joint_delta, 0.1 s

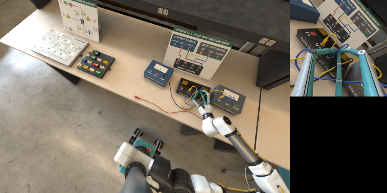R joints 122 73 -114 131 -150 35 -30, 643 -169 83, 86 37 -34, 45 -87 18, 5, tips 0 -13 198, 4 5 196, -5 6 198. Torso joints 232. Base. Camera 158 18 849, 32 18 -93, 48 -88 -1

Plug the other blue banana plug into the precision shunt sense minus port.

R497499500499497500502504t500519494i484488492m518487491
